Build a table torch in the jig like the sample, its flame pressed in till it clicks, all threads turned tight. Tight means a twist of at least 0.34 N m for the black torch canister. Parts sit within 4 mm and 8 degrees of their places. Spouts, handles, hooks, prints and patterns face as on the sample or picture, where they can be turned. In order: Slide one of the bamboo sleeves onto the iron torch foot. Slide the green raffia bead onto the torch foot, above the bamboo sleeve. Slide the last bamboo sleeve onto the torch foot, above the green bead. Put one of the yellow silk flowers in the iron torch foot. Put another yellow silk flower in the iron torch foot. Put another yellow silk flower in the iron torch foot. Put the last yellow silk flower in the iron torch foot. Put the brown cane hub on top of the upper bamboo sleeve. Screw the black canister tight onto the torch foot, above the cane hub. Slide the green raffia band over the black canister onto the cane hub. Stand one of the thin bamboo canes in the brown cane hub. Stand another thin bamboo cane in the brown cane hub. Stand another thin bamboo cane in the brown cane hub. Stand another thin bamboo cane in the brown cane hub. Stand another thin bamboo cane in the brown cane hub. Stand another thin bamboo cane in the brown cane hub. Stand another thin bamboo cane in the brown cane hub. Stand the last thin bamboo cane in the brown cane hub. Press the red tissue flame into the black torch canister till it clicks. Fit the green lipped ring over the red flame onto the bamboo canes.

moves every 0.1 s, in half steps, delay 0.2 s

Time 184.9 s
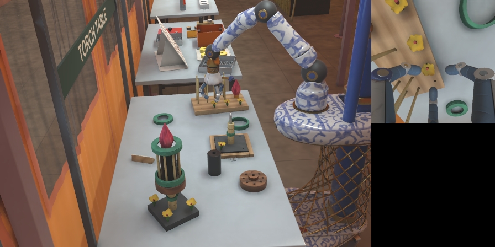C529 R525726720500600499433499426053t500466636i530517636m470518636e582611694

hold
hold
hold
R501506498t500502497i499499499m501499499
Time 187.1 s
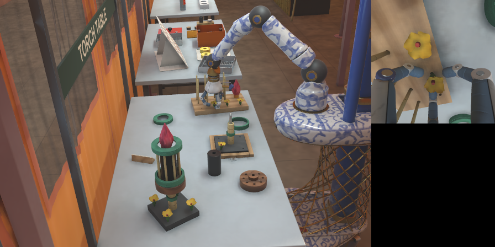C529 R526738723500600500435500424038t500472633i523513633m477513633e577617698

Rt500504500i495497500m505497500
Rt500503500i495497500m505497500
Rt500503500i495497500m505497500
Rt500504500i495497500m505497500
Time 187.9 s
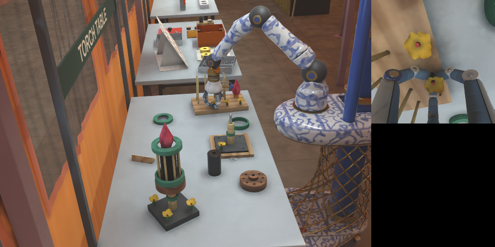C529 R526738723500600500435500424013t500483633i512507633m489507633e577617698

Rt500501499i497499498m502498498
Rt500502498i495497496m505497496
hold
R500498500i496498497m504498497
R502490501
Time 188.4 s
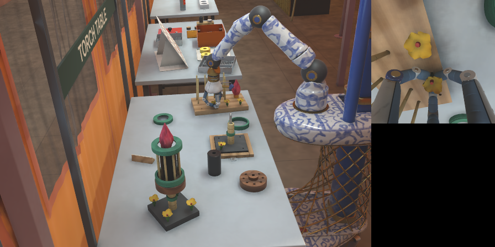C529 R526738723500600500435500424008t500485633i509505633m491505633e577617698

R502480501
R502466501
R501456498e515478483
R501452484500492500500
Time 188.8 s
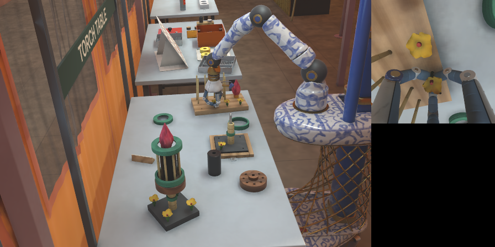C529 R526736723500600500435500424008t500485632i509505633m491505633e578616697

R501458465501480498500
R500476439501466498500
R500494417498456499500
R499504403498448499500
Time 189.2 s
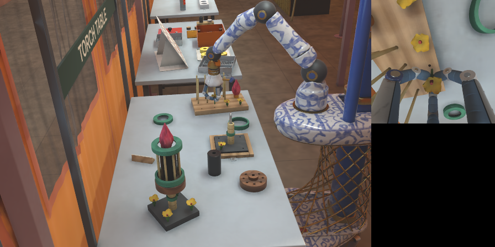C529 R526727720500600500440500420008t500485632i509505633m491505633e582610693

R499506396500444500500
R500506394500444500500
R500504394500444500500
R499504396500444500500
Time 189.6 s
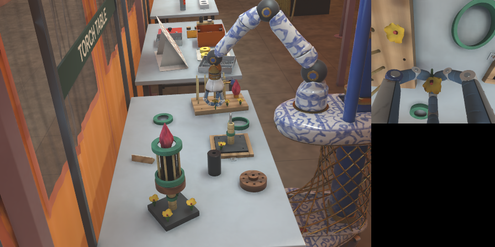C529 R526727701500600500472500404008t500485632i509505633m491505633e584607687

R500506394498442499500
R500506394498442499500
R500506394500444500500
R501506397500446500500
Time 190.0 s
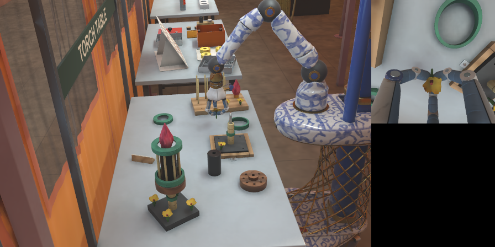C529 R526728678500600500513500401008t500485632i509505633m491505633e583606680

R501506404500448500500
R500506420500456500500
R500506436500466500500
R499506457498478499500
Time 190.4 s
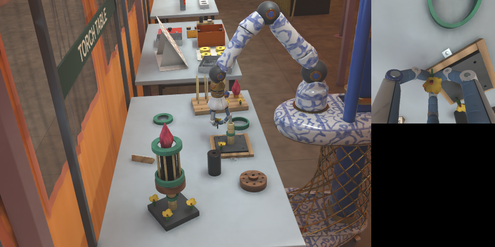C529 R527730657500600500551500414007t500485632i509505633m491505633e581607674

R501504472498486499500
R500502488
Ri497497497
hold
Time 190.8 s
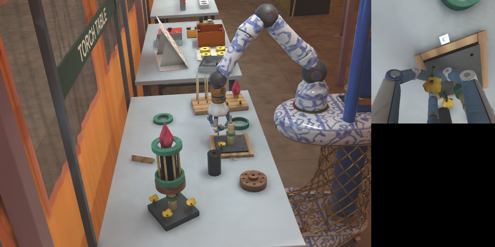C529 R527731647500600500566500425007t500485632i509505633m491505632e579609670

hold
hold
hold
hold
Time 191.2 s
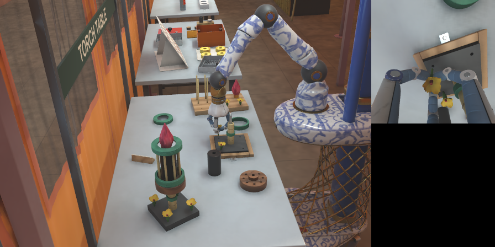C529 R527731646500600500567500425007t500485632i509504632m491505632e578609670

R501500503
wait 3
R503502499
R504506500i497499498
R502508501
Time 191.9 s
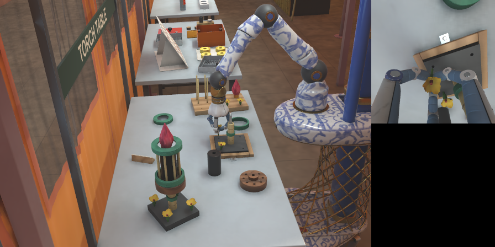C529 R527731647500600500566500425007t500485632i509504632m491505632e578609670

R500510500
R500508500
R500506500
R500506500
